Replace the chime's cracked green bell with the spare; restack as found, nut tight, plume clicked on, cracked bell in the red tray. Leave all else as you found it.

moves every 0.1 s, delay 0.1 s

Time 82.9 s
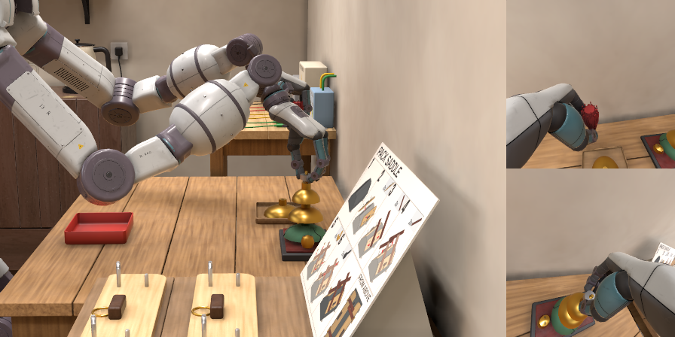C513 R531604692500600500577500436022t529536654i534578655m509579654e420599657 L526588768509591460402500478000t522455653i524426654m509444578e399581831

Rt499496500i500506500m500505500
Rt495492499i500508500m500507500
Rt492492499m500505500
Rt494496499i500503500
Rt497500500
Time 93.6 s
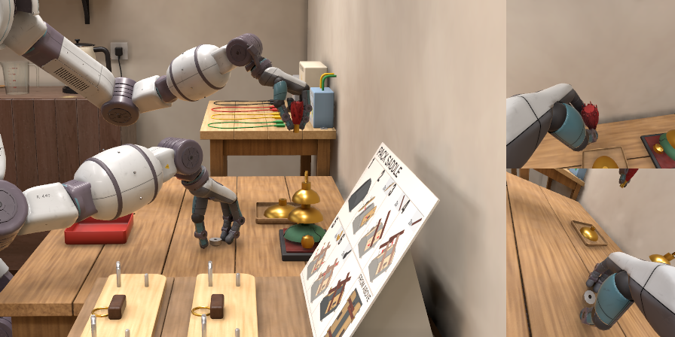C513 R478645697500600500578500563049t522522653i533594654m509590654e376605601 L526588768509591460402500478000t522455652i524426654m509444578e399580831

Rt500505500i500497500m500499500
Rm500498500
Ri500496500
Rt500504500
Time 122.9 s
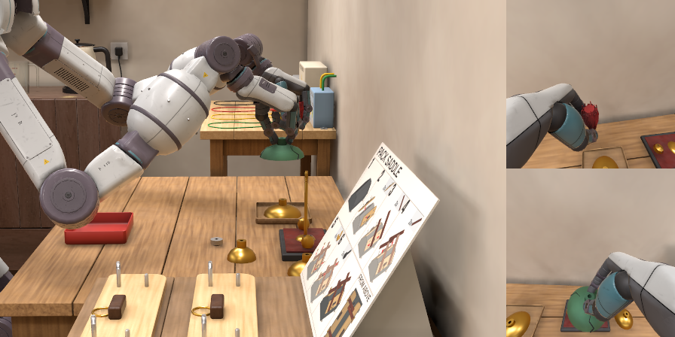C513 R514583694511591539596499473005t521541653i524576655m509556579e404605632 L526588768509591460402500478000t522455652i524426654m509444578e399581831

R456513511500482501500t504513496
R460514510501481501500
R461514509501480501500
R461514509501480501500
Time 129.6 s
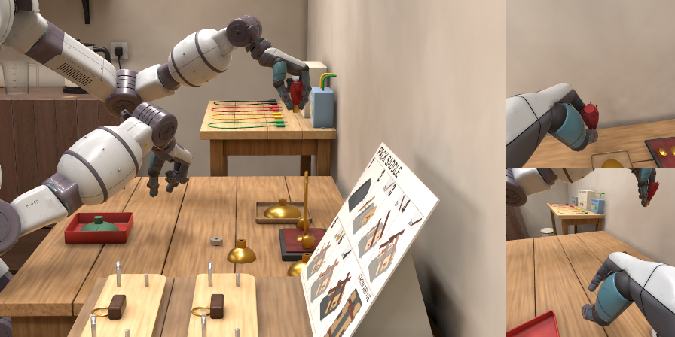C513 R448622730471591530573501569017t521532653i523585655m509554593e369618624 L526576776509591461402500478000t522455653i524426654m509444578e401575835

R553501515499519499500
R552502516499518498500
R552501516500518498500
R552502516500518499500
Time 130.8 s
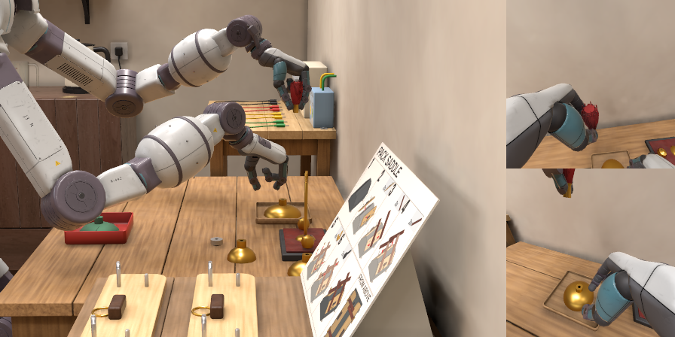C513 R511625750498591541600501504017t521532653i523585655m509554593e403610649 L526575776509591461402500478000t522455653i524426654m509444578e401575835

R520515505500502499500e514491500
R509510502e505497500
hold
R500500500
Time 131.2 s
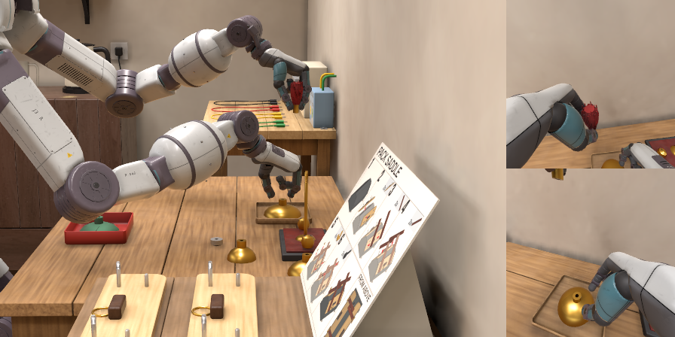C513 R519630752499591541600500501017t521532653i523585655m509554593e410606651 L526576776509591461402500478000t522455653i524426654m509444578e401575835

hold
hold
R501504507
R502507515e507495506
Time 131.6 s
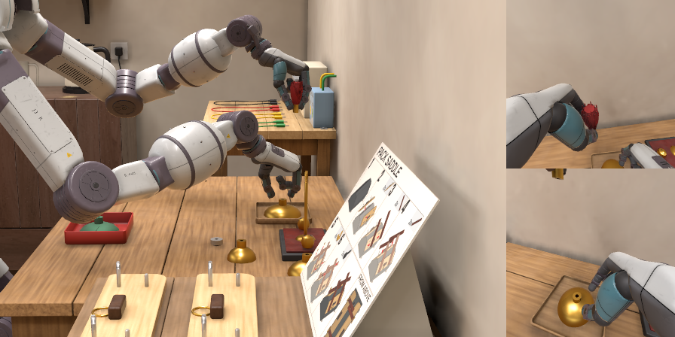C513 R519631753500591541600500501017t521532653i523585655m509554593e410606651 L526575776509591461402500478000t522455653i524426654m509444578e401575835

R503509520e513491504
R504511518500501500500t501501500i500498500e510493507 L500500500
R502513512500501500500t501502500i500497500e503499508
R500512506t501506499i500494499m500500497
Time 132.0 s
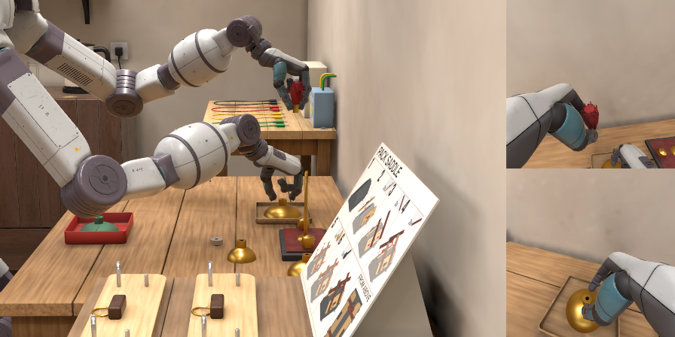C513 R520635760500591541600500500016t521532653i523583655m509554593e414603655 L526576776509591461402500478000t522455653i524426654m509444578e401575835

R500507501t500501500i500499500m500501500
hold
hold
Rt500500501i500499500
Rt500503500i500495500
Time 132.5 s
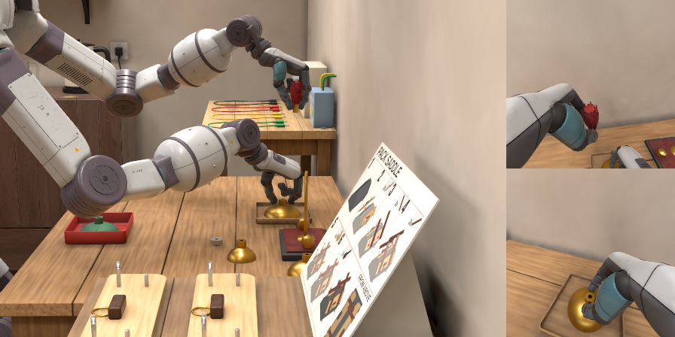C513 R520637760500591541600500500014t521534653i523582655m509555593e414604655 L526575776509591461402500478000t522455653i524426654m509444578e401575835

Rt500504500
Rt500505500i501495500
Rt500504500i501495500
Rt500501500i500499500
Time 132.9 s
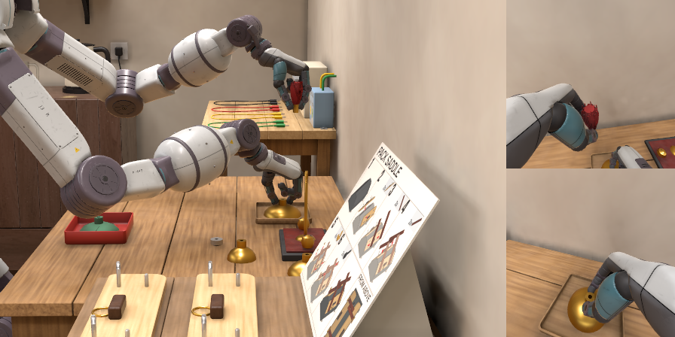C513 R520637760500591541600500500008t522538654i524577655m509555593e414604655 L526575776509591461402500478000t522455653i524426654m509444578e401575835

Rt500502499i500497499
Rt501506498i501493498m500499497
Rt501509497i502490497m500499496
hold
Rt500509498m500500496
Rm500500496
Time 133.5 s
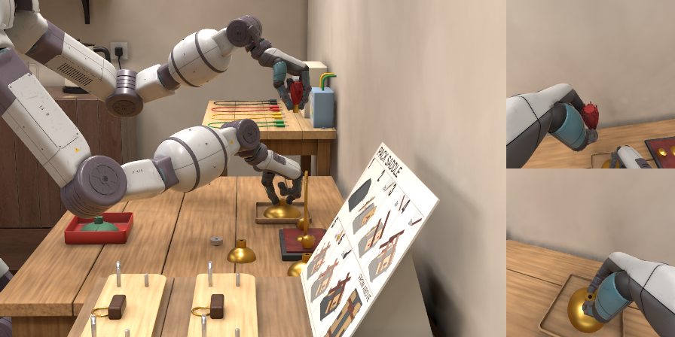C513 R520637760500591541600500500006t522538653i524576655m509554589e414604655 L526575776509591461402500478000t522455653i524426654m509444578e401575835

Rm500500496
R500498500t501509498m500500496
R500491500
R500480500m500500496
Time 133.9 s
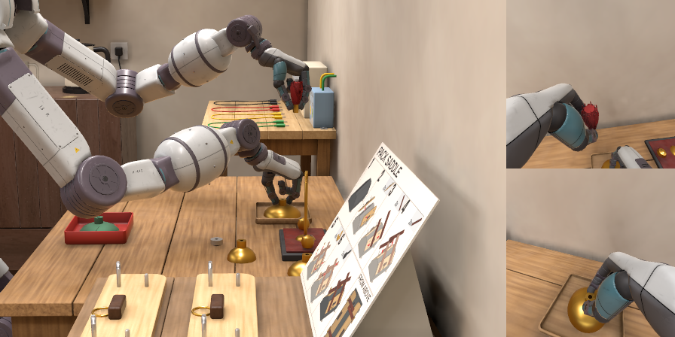C513 R520637760500591541600500500006t521539653i524576655m509554585e414604655 L526575776509591461402500478000t522455652i524426654m509444578e401575835

R501466498
R501456494500501500500m500500497
R502453483500503500500m500501498e511490488
R503455472500505500500e510490482
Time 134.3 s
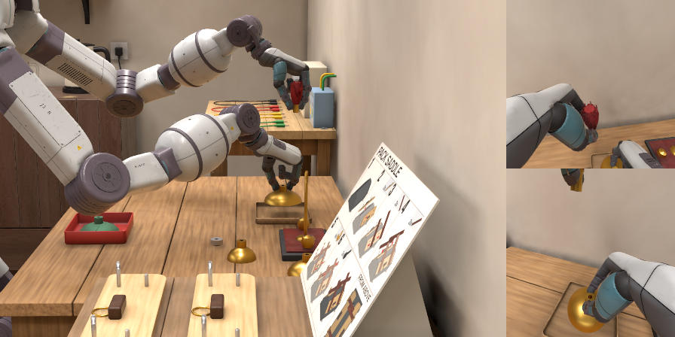C513 R520622759501591541600500499006t521539653i524576655m509554580e417601653 L526575776509591460402500478000t522455653i524426654m509444578e401575835

R505460462500507500500e506492478
R506464457500508501500e504493477
R507467454500508501500e503492476
R507467453499508500500e503492476
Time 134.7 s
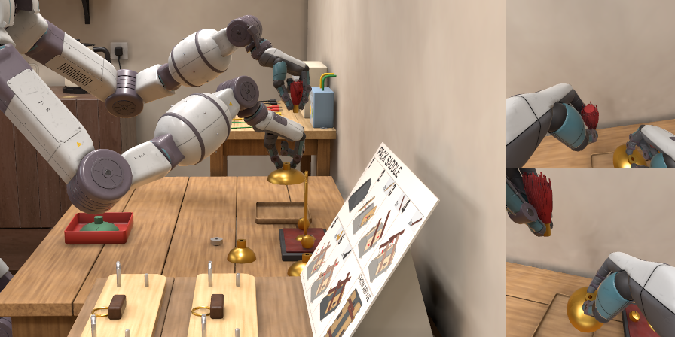C513 R523606743505591541599500488006t521539653i524576655m509555579e419598643 L526575776509591460402500478000t522455653i524426654m509444578e401575835

R507466453499509500500e503491477
R507468453500509501500e503490478
R507470452500508501500e502490476
R507475449499506500500e500490473
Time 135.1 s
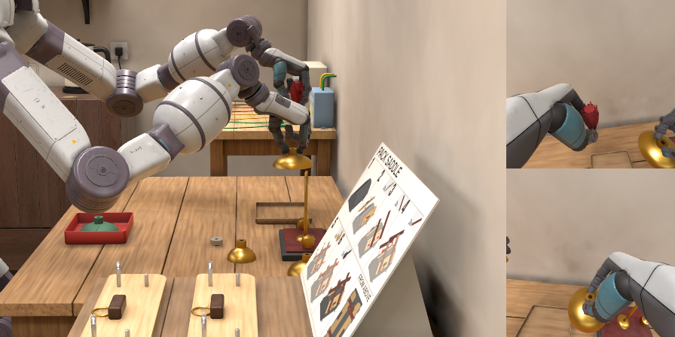C513 R526592723510591540597500476006t521539653i524576655m509555579e420594633 L526575776509591460402500478000t522455652i524426654m509444578e401575835

R508484446499504500500e496492469
R508491446500503500500e493492468
R507498451
R506500460
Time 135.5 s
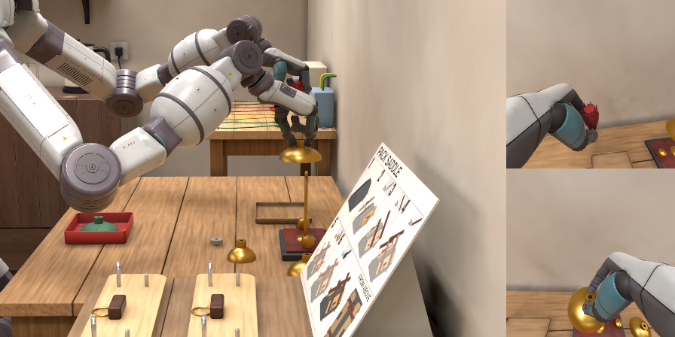C513 R529586703512591539596500470006t521539653i524576655m509555579e418591623 L526576776509591460402500478000t522455653i524426654m509444578e401575835

R504505474t502509498i500492498m500501499
R502509487
R501506495
R500502499499500500500
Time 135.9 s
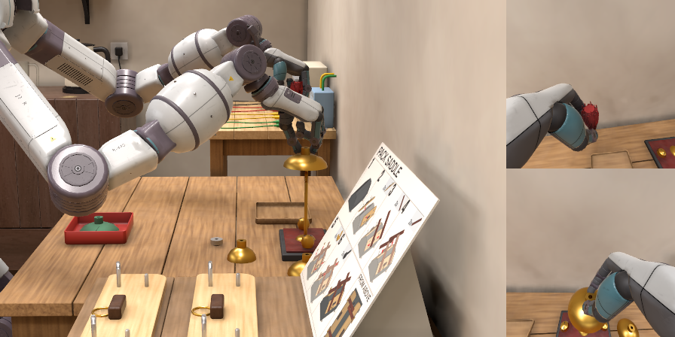C513 R531589691512591539595500470007t522539653i524576655m509556579e414591616 L526575776509591461402500478000t522455653i524426654m509444578e401575835

hold
hold
hold
R501502499
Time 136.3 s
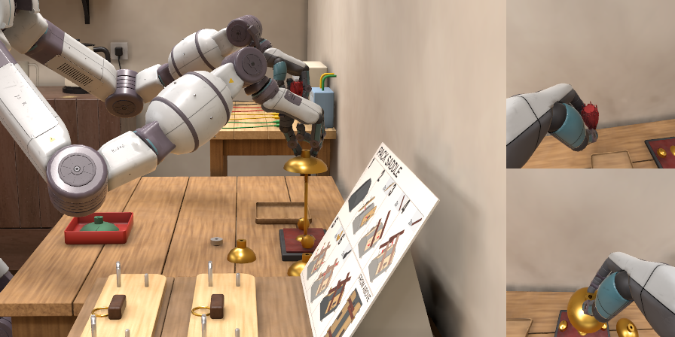C513 R531589691512591538595500470007t522539653i524576655m509556578e414591616 L526575776509591461402500478000t522455653i524426654m509444578e401575835

R502505499
R501507499
R500507500
hold
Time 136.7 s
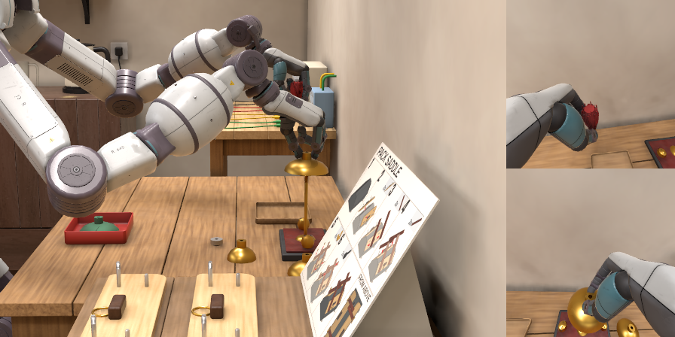C513 R531590690512591538595500470006t523539653i524576655m509556578e414591616 L526575776509591461402500478000t522455653i524426654m509444578e401575835

R500505500
hold
hold
R500501501
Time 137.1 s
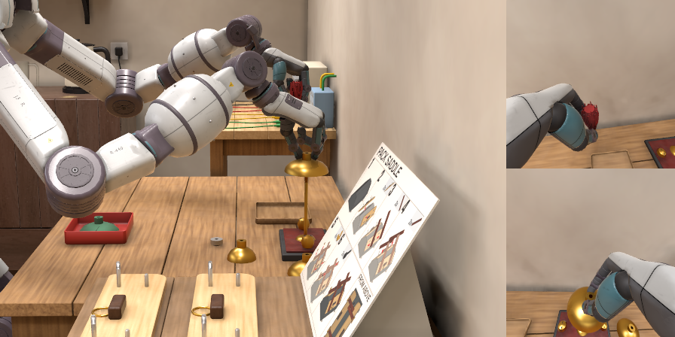C513 R531591690513591539595499470006t523539653i524576655m509556578e414592616 L526575776509591461402500478000t522455652i524426654m509444578e401575835

R500499501
R501499500
hold
R501499499
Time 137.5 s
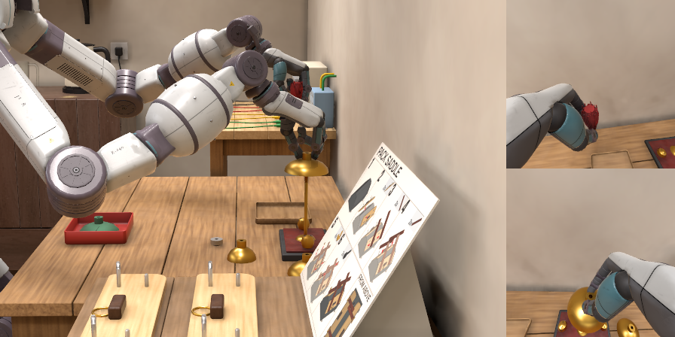C513 R531591690512591538595500470006t523539653i524576655m509556578e414591616 L526576776509591461402500478000t522455653i524426654m509444578e401575835

hold
R501500500
R501501500
R500503500
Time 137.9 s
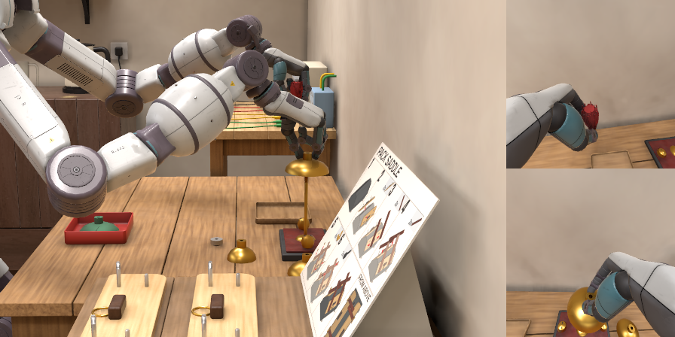C513 R532591690512591538595500470006t523539653i524576655m509556578e414591616 L526575776509591461402500478000t522455653i524426654m509444578e401575835

R500504500
R500504500
hold
Lt502480493
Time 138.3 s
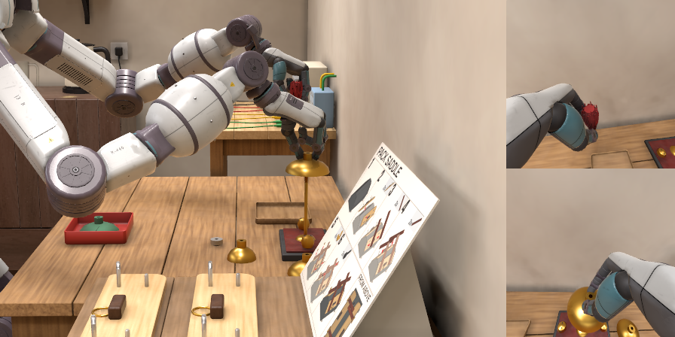C513 R532591690513591539595499470006t523539653i524576655m509556578e414591616 L526575776509591461402500478000t522455653i524426654m509444578e401575835

Rt499508498i501491497
hold
R500501501
R500499501
